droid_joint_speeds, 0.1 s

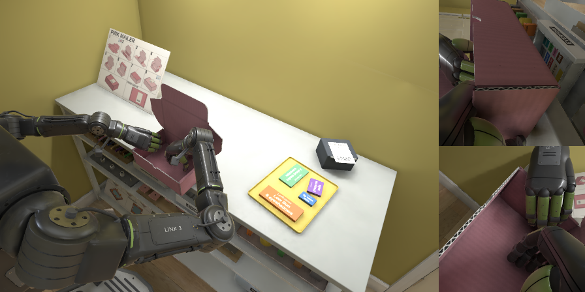R joints 54 24 -59 83 78 -68 -48, 499 -24 840, 10 1 -99, -1 100 1, 47, tips 12 18 124, 20 80 125, 4 80 125, -13 80 121, -27 83 110. L joints 32 46 -51 109 48 -35 -51, 512 116 844, 72 -2 -70, -4 100 -7, 6, tips 17 -36 124, 21 -56 124, 4 -59 124, -13 -60 122, -27 -61 109. Torso joints 409. Base. Camera 6 -512 1565, 63 40 -67, 58 -81 7

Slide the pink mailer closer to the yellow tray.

[0.00, 0.00, 0.00, 0.01, 0.00, 0.00, 0.00, 0.48, 0.000, 0.000, 0.000, 0.000, 0.000, 0.000, 0.000, 0.000, 0.000, 0.000, 0.000, 0.000, 0.000, 0.000, 0.000, 0.26, 0.02, -0.10, -0.05, 0.45, -0.24, -0.01, 1.00, 0.000, -0.015, -0.010, 0.000, 0.000, 0.000, 0.000, 0.000, 0.000, 0.000, 0.000, 0.000, 0.000, 0.000, 0.000, -0.001, 0.000, 0.000, 0.00]
